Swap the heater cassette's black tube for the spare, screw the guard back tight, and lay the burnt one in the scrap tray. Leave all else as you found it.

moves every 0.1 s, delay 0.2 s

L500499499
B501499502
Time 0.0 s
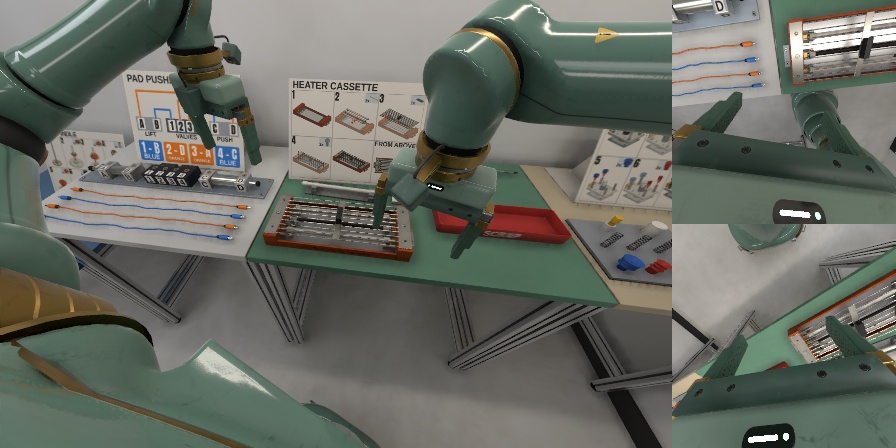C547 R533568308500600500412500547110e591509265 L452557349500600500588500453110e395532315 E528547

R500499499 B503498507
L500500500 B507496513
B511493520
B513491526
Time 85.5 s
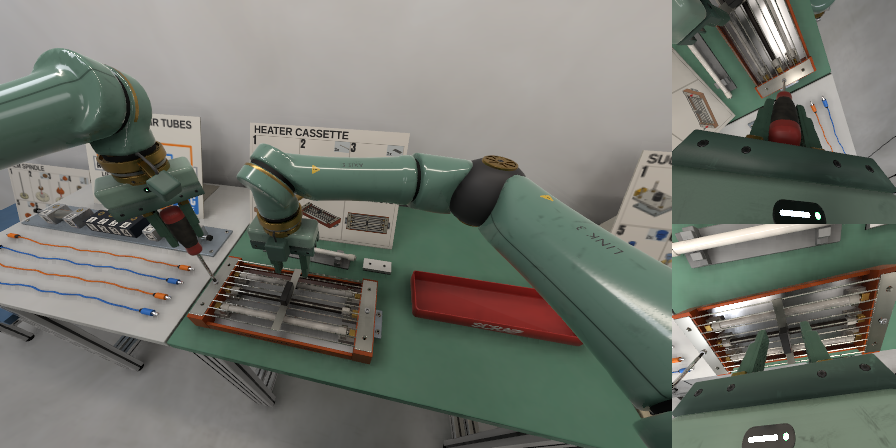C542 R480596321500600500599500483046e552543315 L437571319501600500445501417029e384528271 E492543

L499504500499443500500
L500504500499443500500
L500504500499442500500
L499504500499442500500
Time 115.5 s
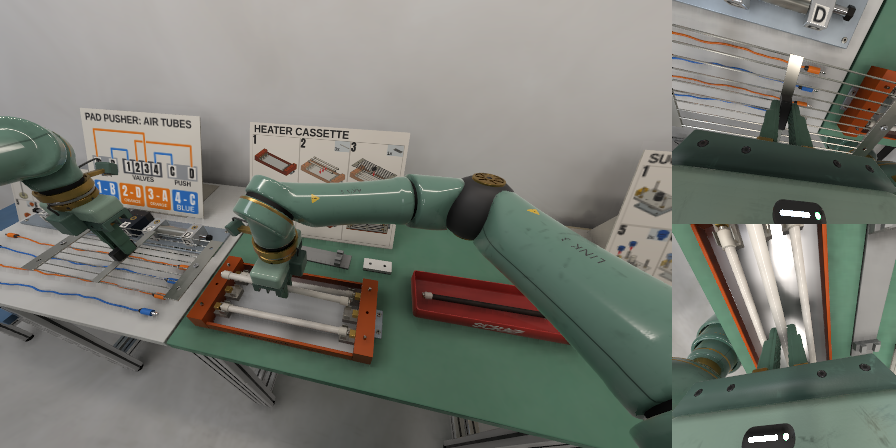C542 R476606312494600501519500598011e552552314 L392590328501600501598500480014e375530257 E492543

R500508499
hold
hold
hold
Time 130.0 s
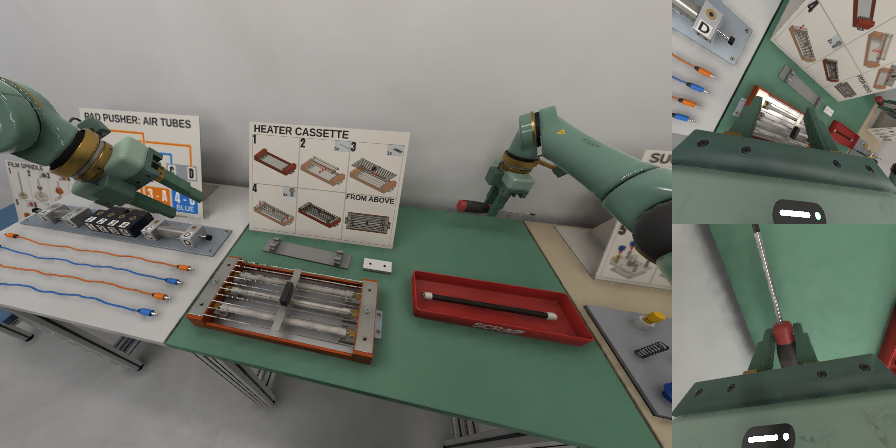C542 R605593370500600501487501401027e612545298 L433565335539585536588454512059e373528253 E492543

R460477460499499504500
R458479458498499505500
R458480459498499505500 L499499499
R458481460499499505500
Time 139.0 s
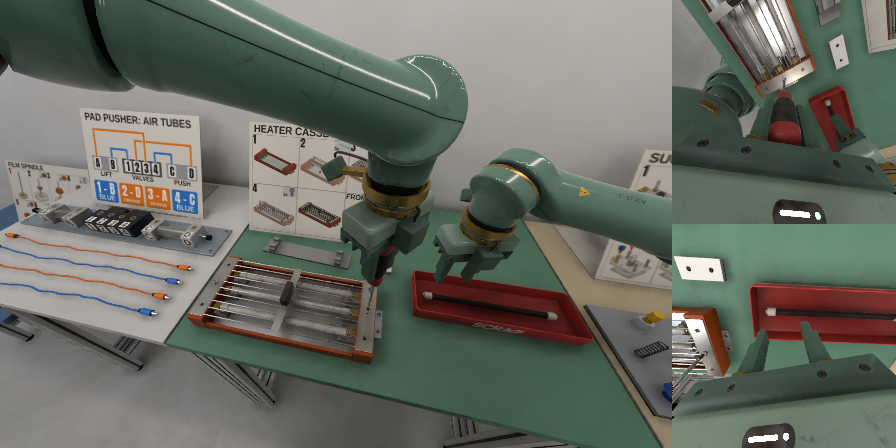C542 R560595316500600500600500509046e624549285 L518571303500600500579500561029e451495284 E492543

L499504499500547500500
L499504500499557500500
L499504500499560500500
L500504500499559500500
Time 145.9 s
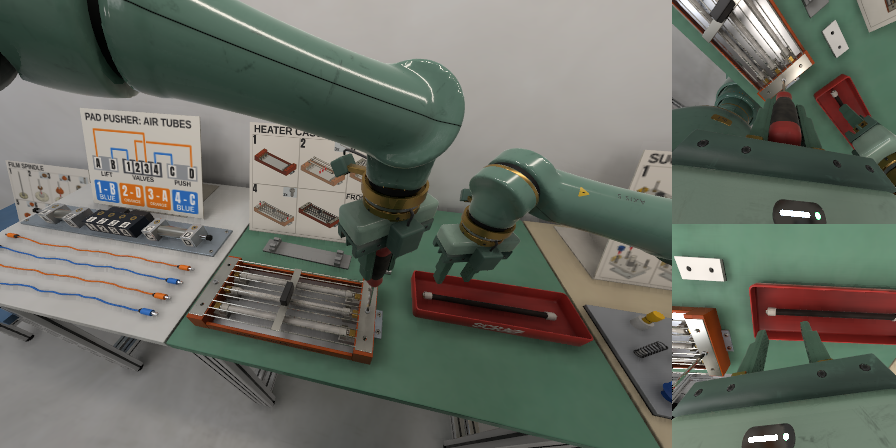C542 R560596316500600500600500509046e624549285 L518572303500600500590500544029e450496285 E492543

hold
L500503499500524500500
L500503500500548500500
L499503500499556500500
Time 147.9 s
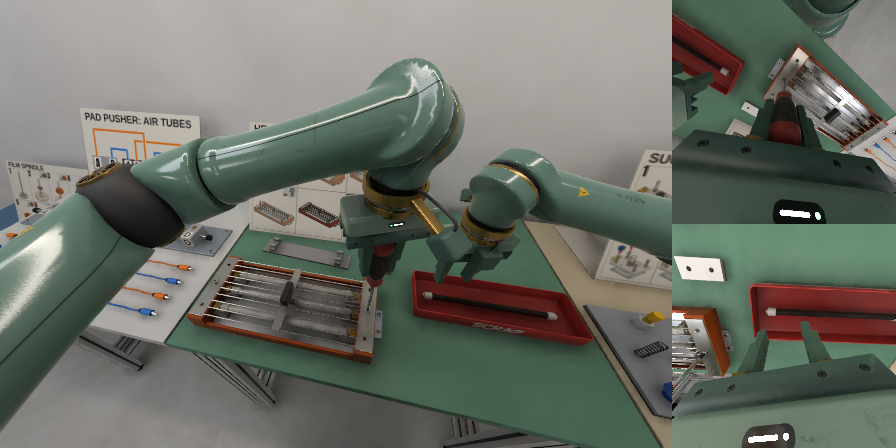C542 R560596316500600500600500509046e624549285 L518572303500600501401500512029e449538299 E492543

L500503499499559500500e500503500
L500503500499558500500e500501500
L500502499499552501500e500503500
L499499499500521501500
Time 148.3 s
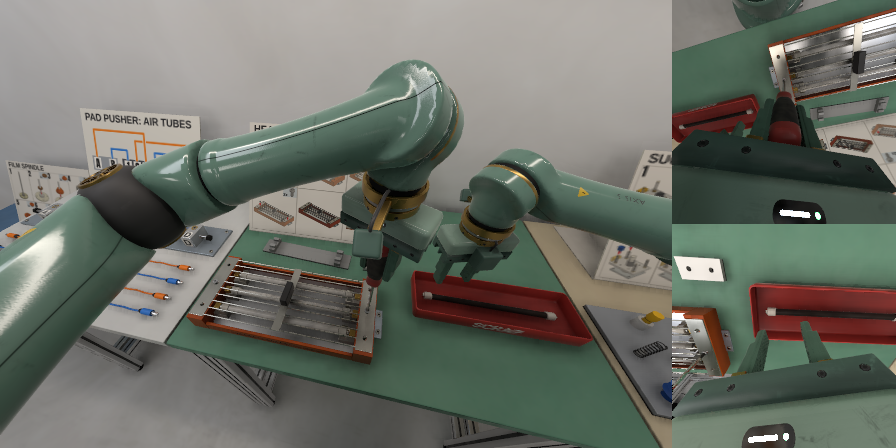C542 R560596316500600500600500509046e624549285 L518572303500600500436500577029e449538299 E492543

L499496500500487500500
L499496500500462500500
L499497499500448500500
L500498499500442500500
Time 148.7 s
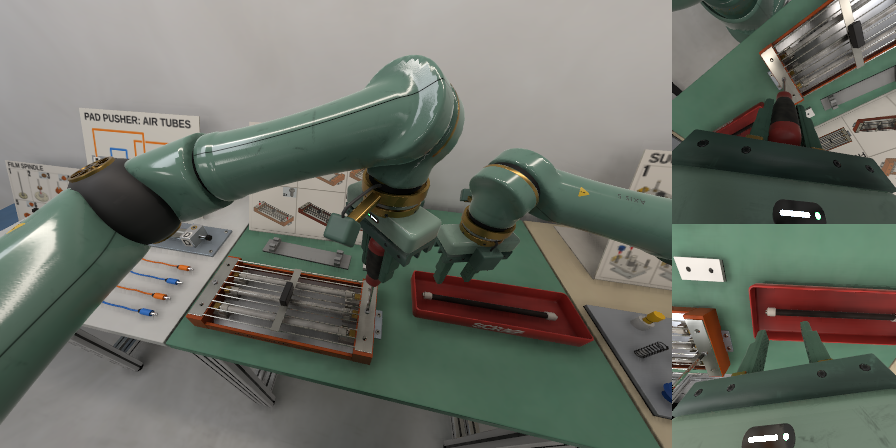C542 R560595316500600500600500509046e625549285 L518571303500600500431500572029e448533298 E492543

L500499500500441500500e496477496
L500499499501441499500
L500499499501441499500
L499499499500442500500
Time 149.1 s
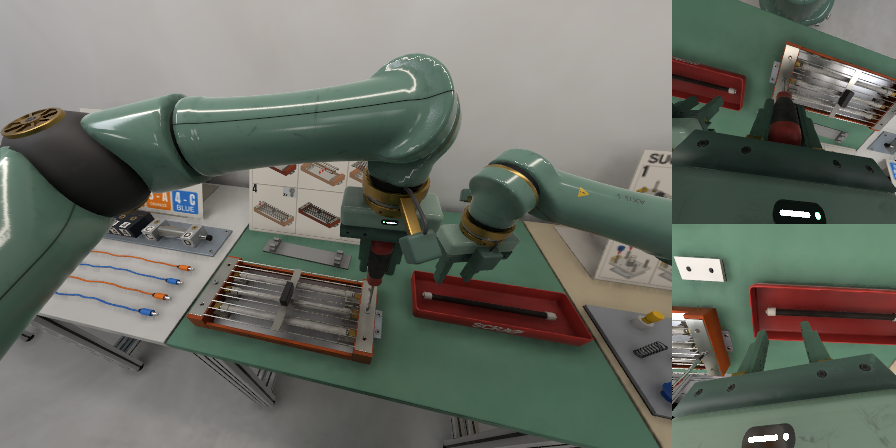C542 R560596317500600500600500509046e624549285 L518571303500600501402500481029e446522297 E492543

L499499500499441500500
L500499499500441499500
L500499499500440500500
L500499499500441500500
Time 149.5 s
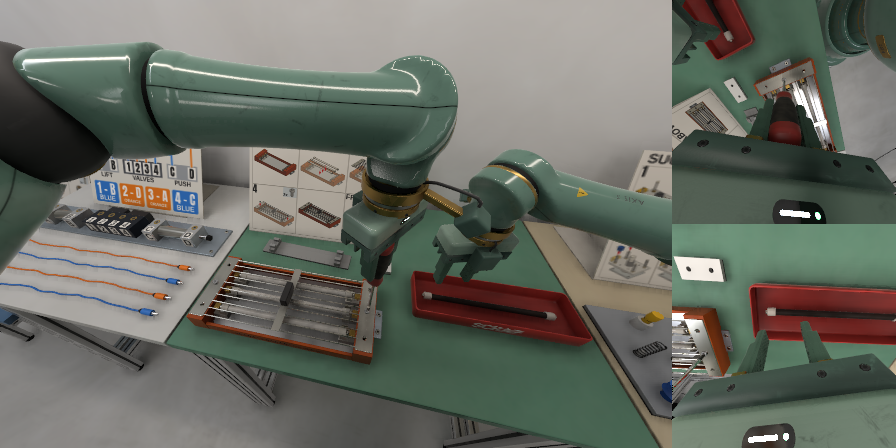C542 R560596316500600500600500509046e624549285 L518571303500600500444500417029e446510293 E492543

L500499499500442500500
L500499499500442500500
L500499499500441499500e506483489
L499499499501440499500e503490493
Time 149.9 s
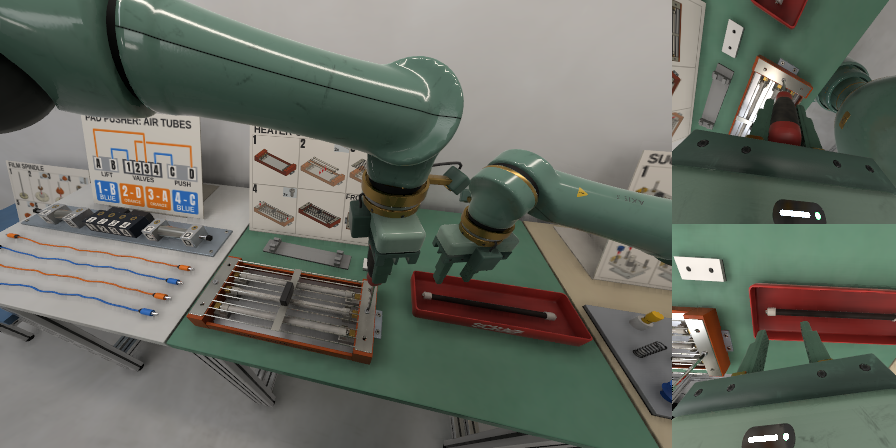C542 R560596316500600500600500509046e624549285 L518572303500600500530500404029e449499287 E492543

L499499500500441500500e501498498
L500499500500441500500e500502501
L500499499500441500500e499503502
L500500499500441499500e500498499
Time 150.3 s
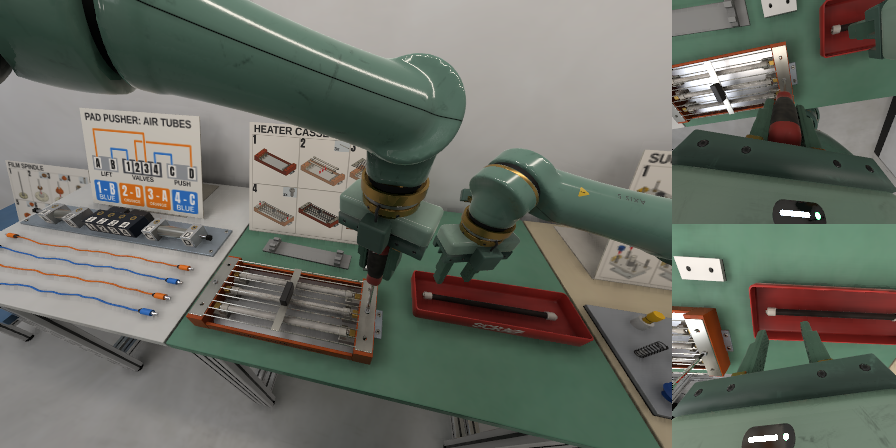C542 R560595316500600500600500509046e624549285 L518571303500600500593500464029e450496285 E492543

L500500499500445499500e501497498
L500500499500465500500
L500501499
L500503500
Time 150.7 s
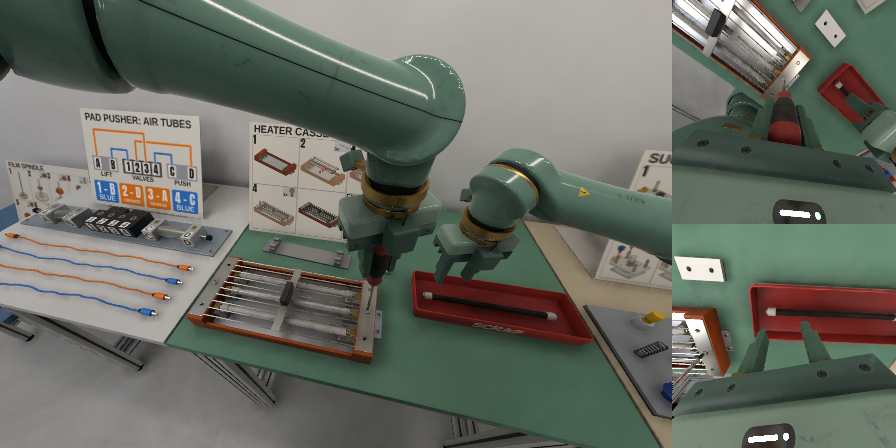C542 R560595316500600500600500509046e624549285 L518571303500600500593500536029e451495284 E492543

L500505500500500500500
hold
hold
L499504500500524500500
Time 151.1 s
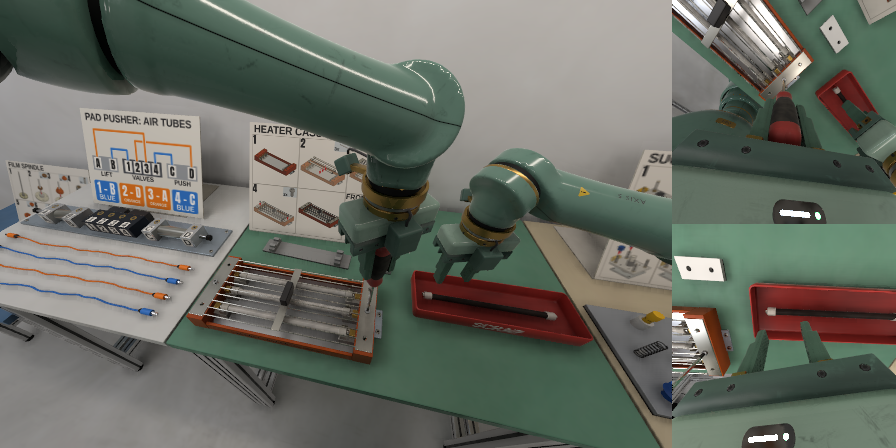C542 R560595316500600500600500509046e624549285 L518572303500600500593500538029e451496285 E492543

L499505500500549500500
L499505500500558500500
L499505501500558500500
L500505501500559500500
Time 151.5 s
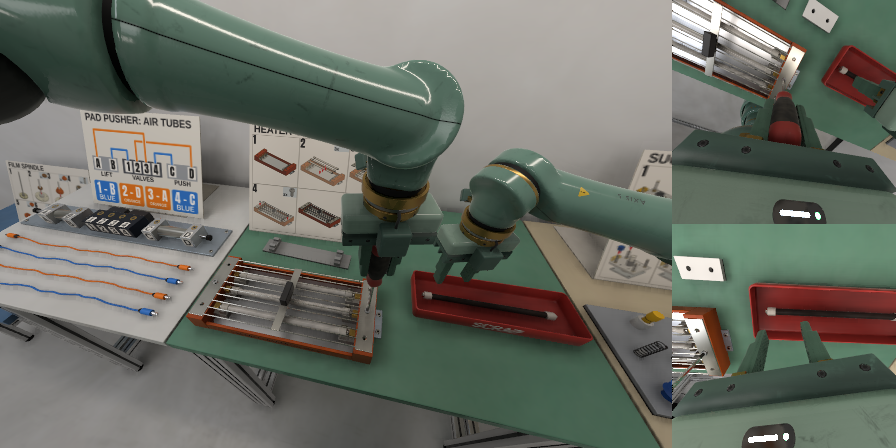C542 R560595316500600500600500509046e624549285 L518572303500600500598500482029e448503289 E492543

L500505501500558500500
L500505501500558500500
L500505501500559500500
L500505501500559500500e498534510
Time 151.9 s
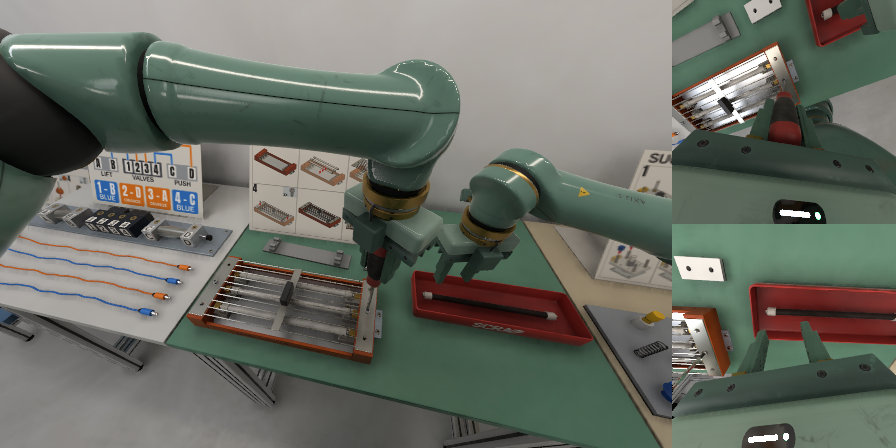C542 R560595316500600500600500509046e624549285 L518572303499600500540501409029e446514294 E492543

L500505501500559499500e500535509
L500505501499558499500e502533507
L500505500499558499500e502530505
L501505500500558500500e504531504
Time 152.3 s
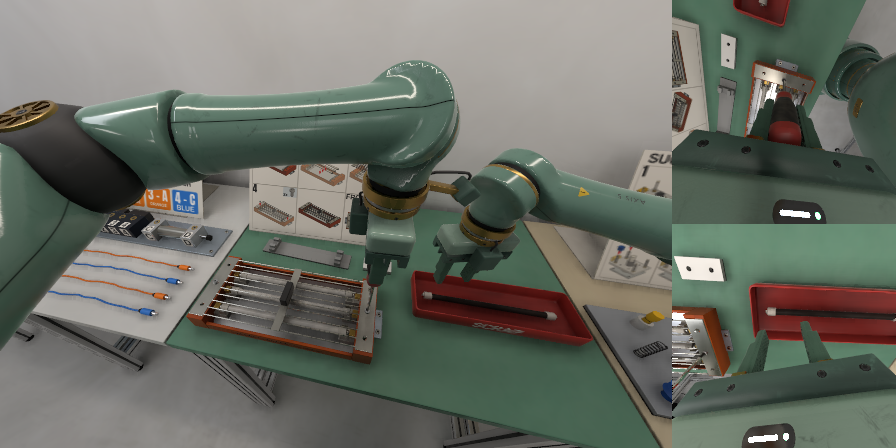C542 R560596316500600500600500509046e624549285 L518572303499600500456500410029e446526298 E492543

L501505499500559500500e505532503
L500505500499558499500e504527502
L500505500499559499500e501520501
L500505499499559499500e500511500
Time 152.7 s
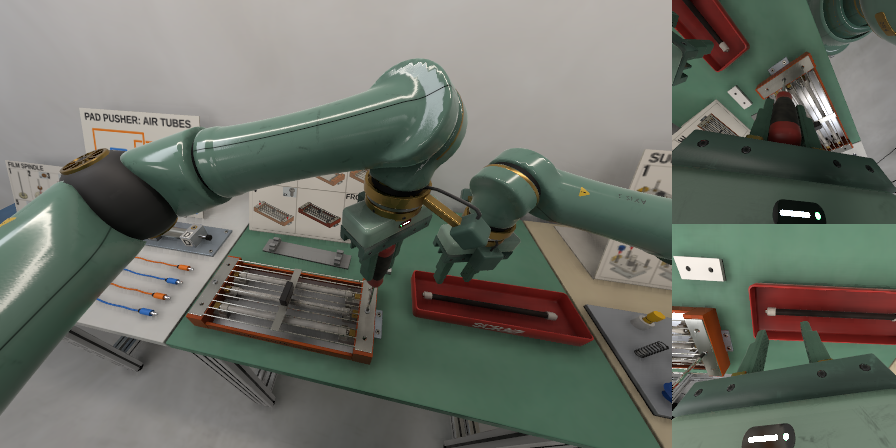C542 R560595316500600500600500509046e624549285 L518571303499600501406499465029e448536298 E492543

L500505499499558500500e499505500
L500505499499558500500e500506500
L500505500499559500500e500505500
L500505500499558501500e500504500
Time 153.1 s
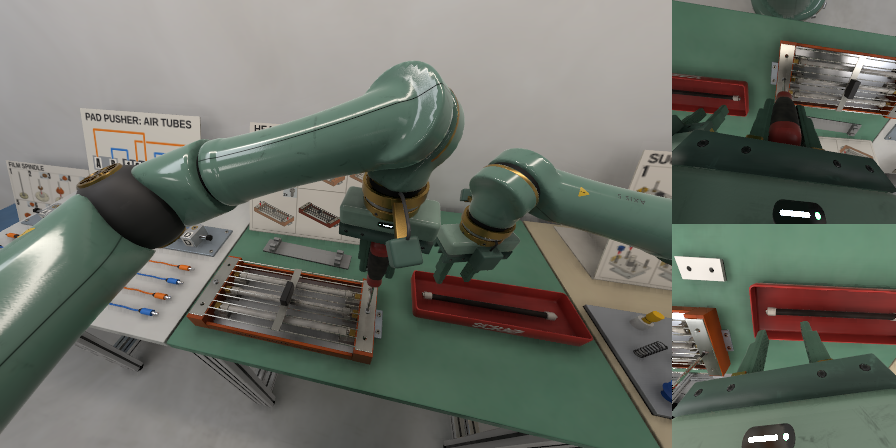C542 R560596316500600500600500509046e624549285 L518572303500600501419500559029e449538299 E492543

L499504499499551501500e503511500
L499501500499522501500
L499497500500487500500
L499496499500462500500
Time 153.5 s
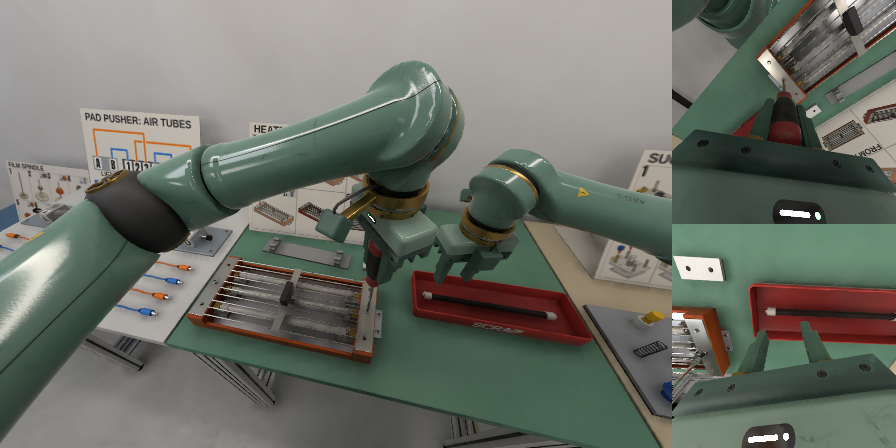C542 R560596316500600500600500509046e624549285 L518572303500600500456500590029e449539298 E492543

L499497499500448500500
L500499499501442500500e495476498
L500499499501441500500
L500499499500441499500
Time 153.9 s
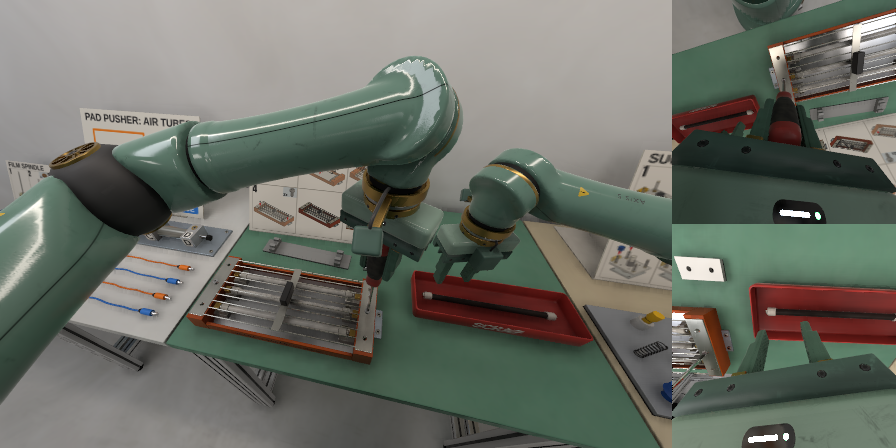C542 R560596316500600500600500509046e624549285 L518571303500600500410500543029e447530298 E492543

L499499499500441499500
L499499499500441500500
L500499500500442500500
L500499500500441500500
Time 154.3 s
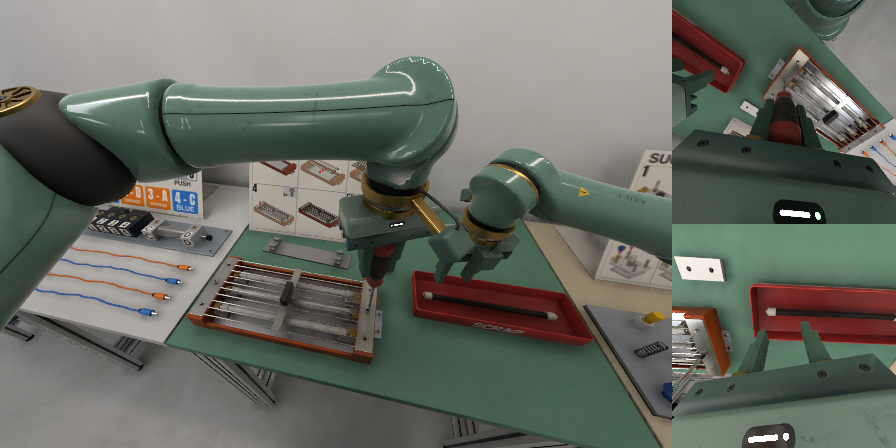C542 R560595316500600500600500509046e624549285 L518571303500600500410500456029e446517295 E492543

L500499499500441500500
L500499499500442500500
L500499499500441500500
L500499499501441500500
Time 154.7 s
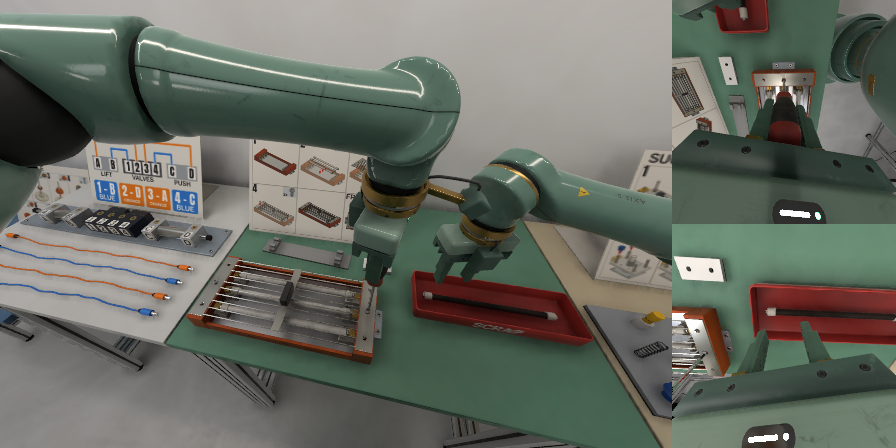C542 R560595316500600500600500509046e624549285 L518572303500600500490500401029e447506291 E492543

L500499499501441499500
L499499499500441499500e504486491
L499499499499442500500e501497498
L500499500500441500500e500502501
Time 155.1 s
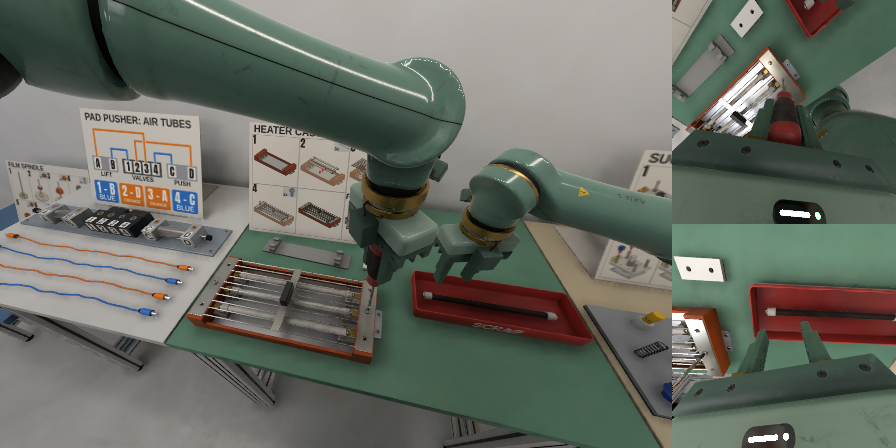C542 R560596316500600500600500509046e624549285 L518572303500600500563500422029e450496285 E492543

L500499500500440500500e500500500
L500499499500441499500e500498499
L500499499500446499500e501497498
L500500499500466500500
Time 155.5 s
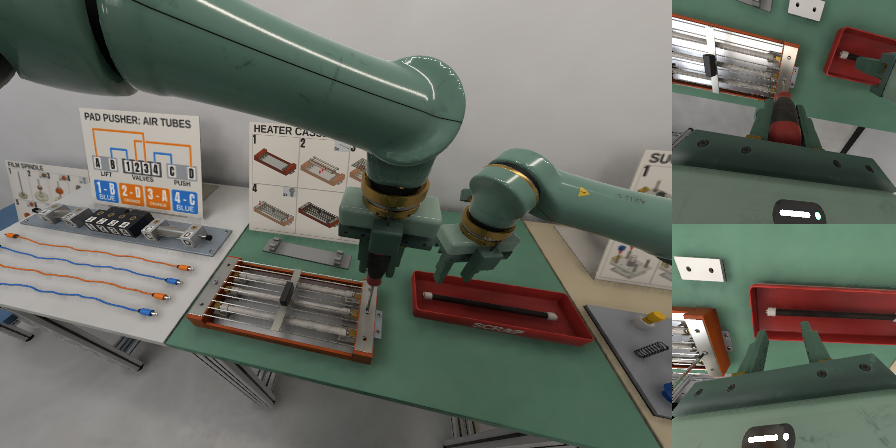C542 R560596316500600500600500509046e624549285 L518572303500600500600500500029e450496285 E492543

L500501500500488500500
L500504500
L499506499
L500506499500500500500
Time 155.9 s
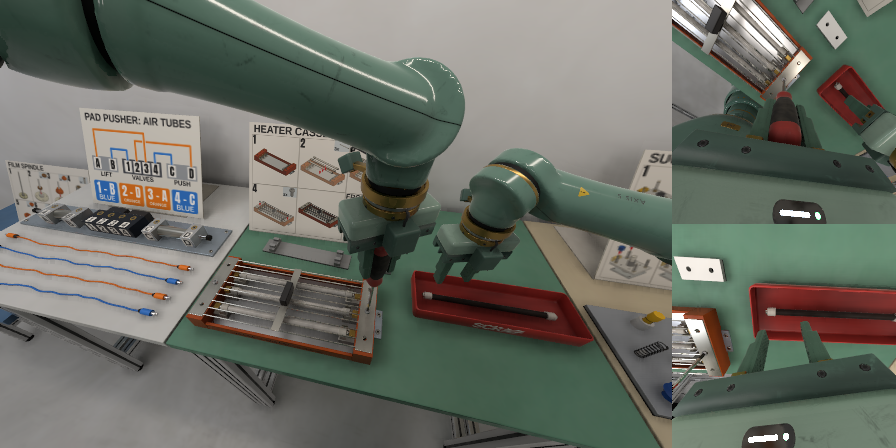C542 R560595316500600500600500509046e624549285 L518572303500600500595500531029e451495284 E492543

hold
hold
hold
L499506499500524500500
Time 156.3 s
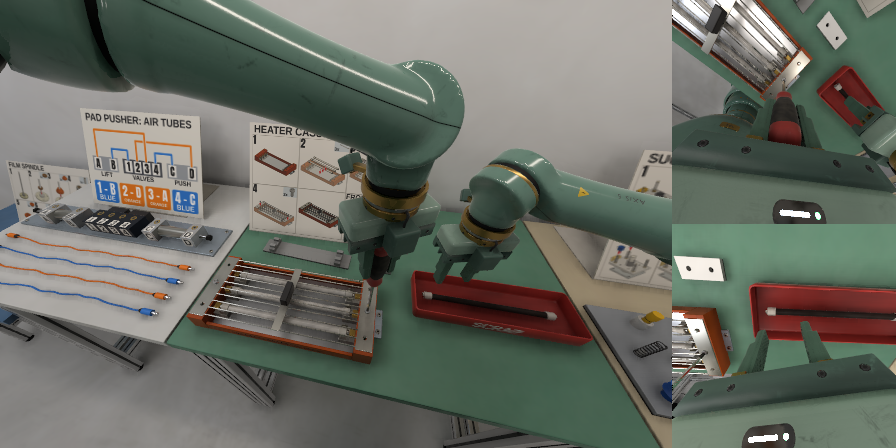C542 R560596316500600500600500509046e624549285 L518572303500600500595500531029e451495284 E492543

L499507500500549500500
L499506500499558501500
L499506501499558501500
L499506500500558500500
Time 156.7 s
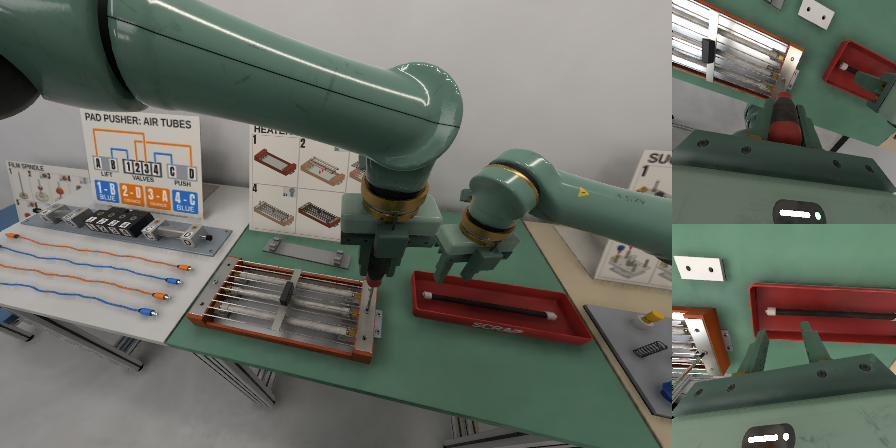C542 R560596316500600500600500509046e624549285 L518572303500600500594500465029e448502289 E492543

L499506500500558500500
L500506501499559500500
L500506501499558501500e498533511
Re499502501 L500506500500558500500e499535509
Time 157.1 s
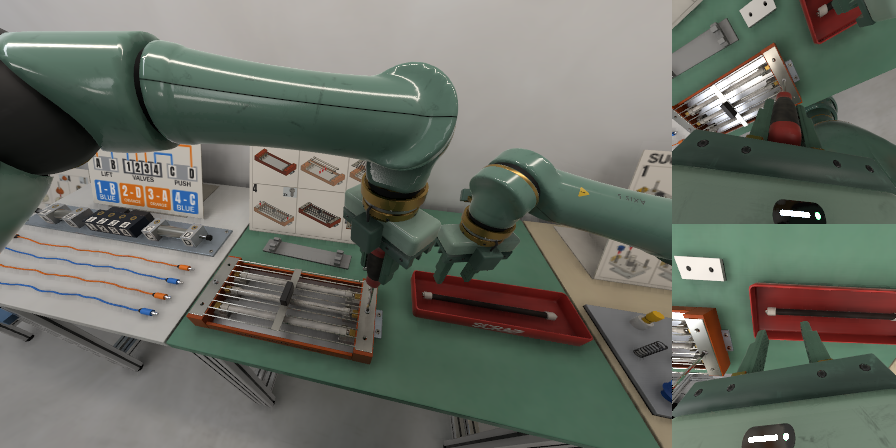C542 R560595316500600500600500509046e624549285 L518572303500600500543500410029e446514294 E492543

L500505500500558500500e499532508
L500505501499558500500e501533507
L500505501499558500500
L500505500499559499500
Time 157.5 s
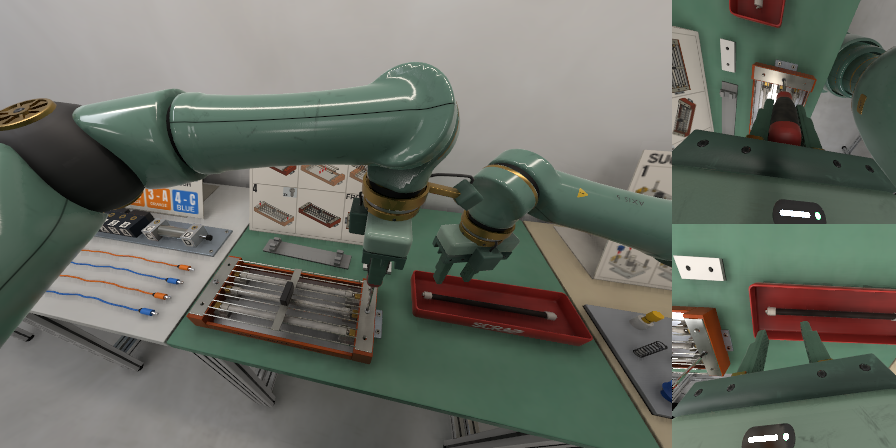C542 R560595316500600500600500509046e624549285 L518572303499600500450500413029e446526297 E492543

L500505499499559499500
L501506499499558499500
L501506499499558500500e504521501
L500506499499558500500e502514500
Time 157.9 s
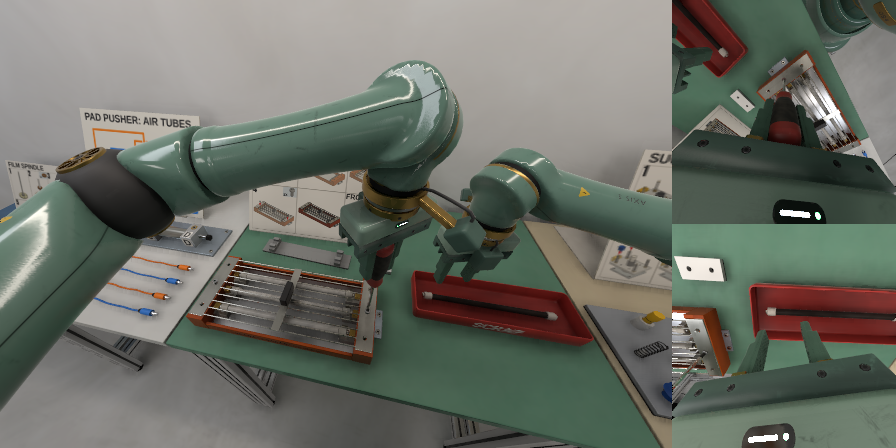C542 R560595316500600500600500509046e624549285 L518572303499600501401499483029e448536299 E492543

L500506499499558500500e499509500
L499506499499558500500e499505500
L499506500499558500500e499506500
L500506500498559501500e500505500
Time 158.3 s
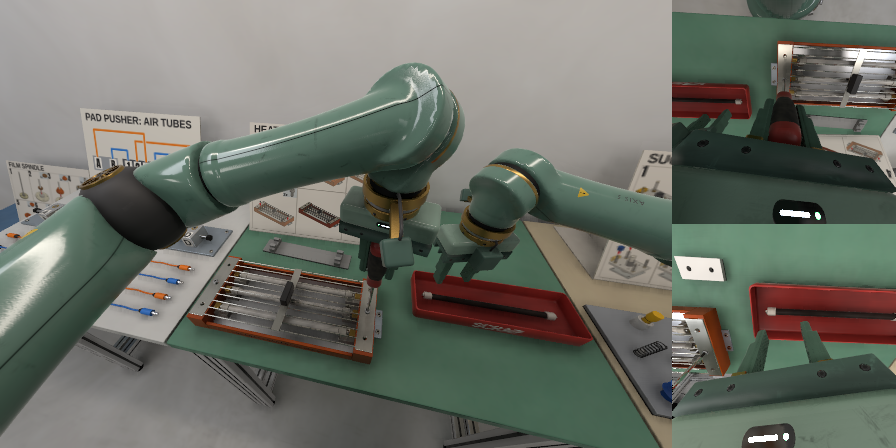C542 R560596316500600500600500509046e624549285 L518572303500600501417499555029e449538299 E492543

L500505500499553501500e502509500
L499501499499521501500e501503500
L499497500500486500500
L499497499500462500500
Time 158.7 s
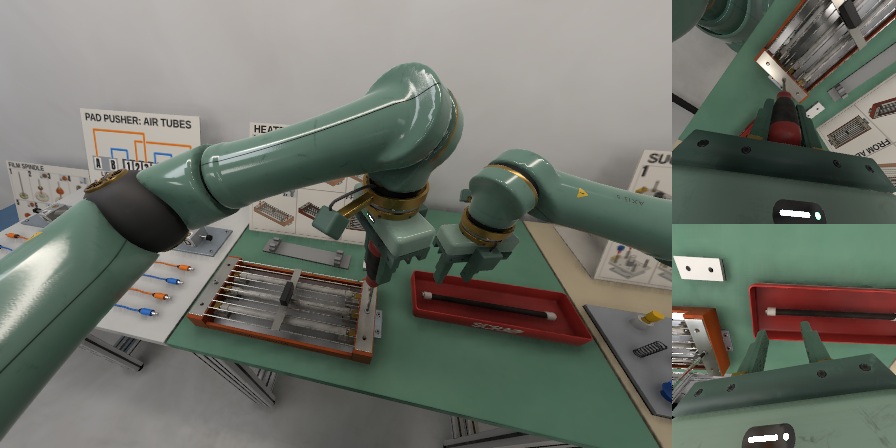C542 R560596316500600500600500509046e624549285 L518572303500600500466500594029e449539299 E492543

L499497499500448500500
L499498499500442500500
L499499499500441500500e497475497
L500499499500441500500
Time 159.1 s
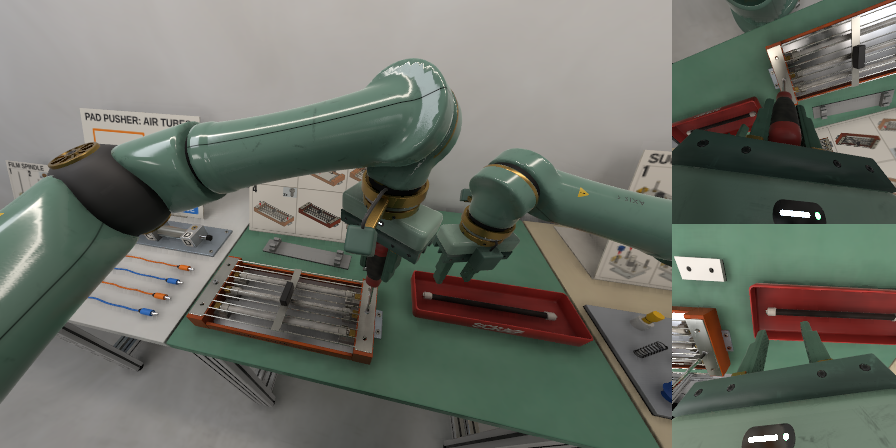C542 R560596316500600500600500509046e624549285 L518572303500600500408500539029e446529298 E492543

L500499499500441500500
L500499499501442500500
L499499499501441500500
L499499499500441499500
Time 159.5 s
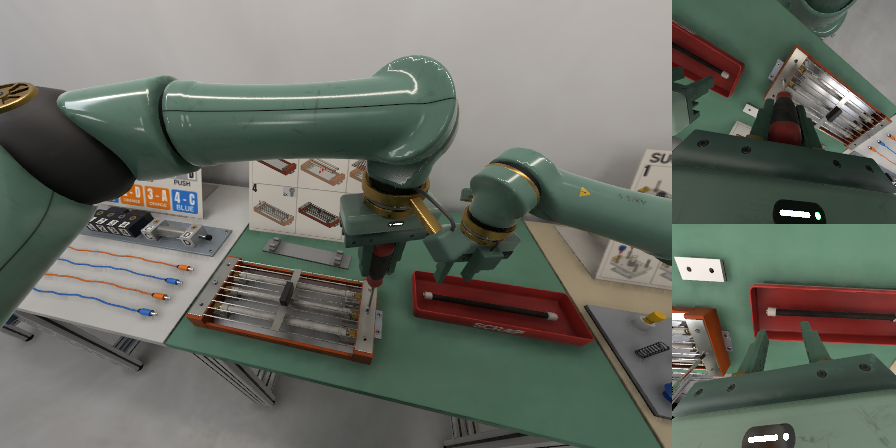C542 R560595316500600500600500509046e624549285 L518571303500600500412500453029e446517295 E492543

L499499499500440499500
L500499499500441500500
L500499499500442500500
L500499499500442500500
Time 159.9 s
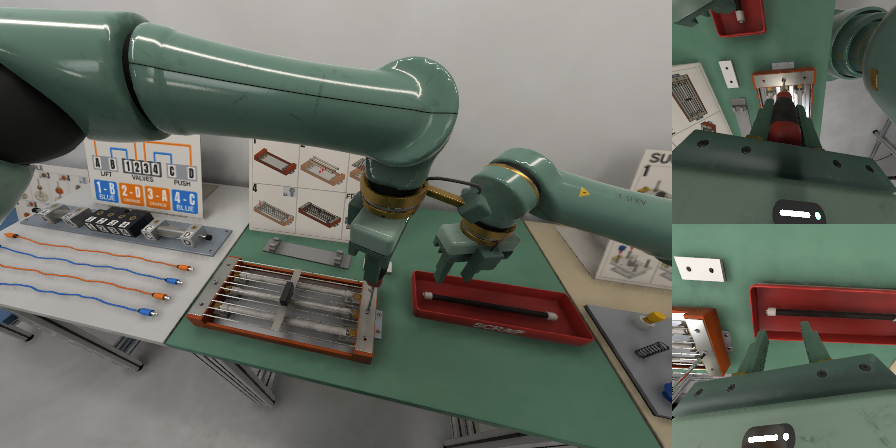C542 R560595316500600500600500509046e624549285 L518572302500600500472500404029e447505290 E492543

L499499499500441500500
L500499500500441500500e505485490
L500499500500441499500e501497498
L500500499500441499500e499501501
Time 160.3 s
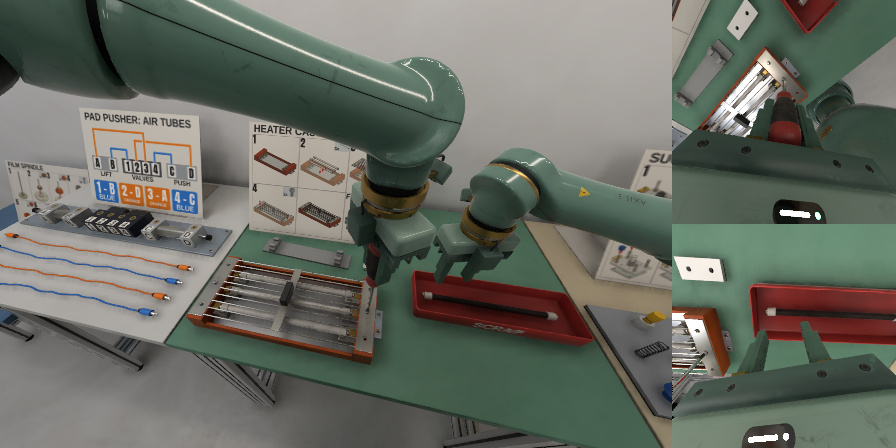C542 R560595316500600500600500509046e624549285 L518572303499600500558500418029e450496285 E492543

L500500499500441500500e499503502
L500499499500441500500e500500500
L500499499500445500500e500500500
L500500500500465500500e498503502
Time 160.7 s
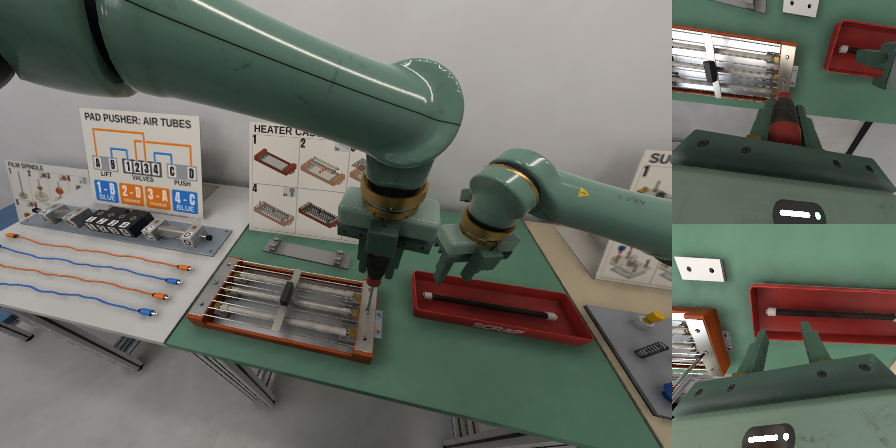C542 R560595316500600500600500509046e624549285 L518572302500600500600500493029e450496285 E492543

L500501500500488500500
L499504500e498504503
L499507499e499506504
L499507499
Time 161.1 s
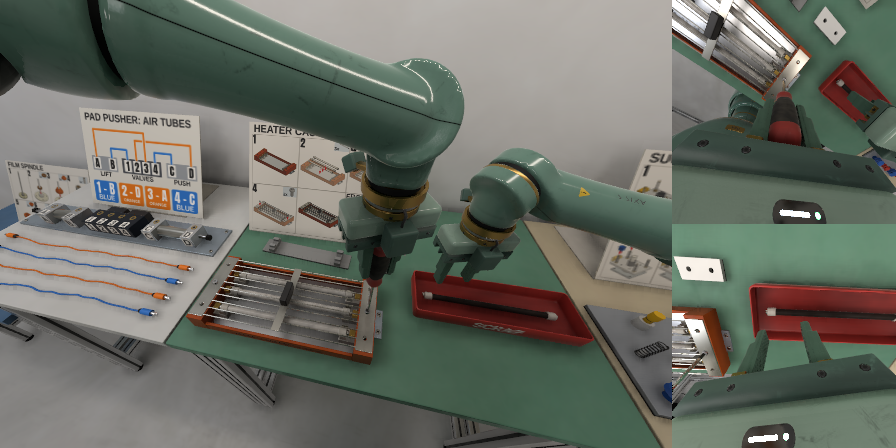C542 R560595316500600500600500509046e624549285 L518572303500600500597500524029e449497286 E492543

hold
hold
L499506500500524501500
L499506500500548501500
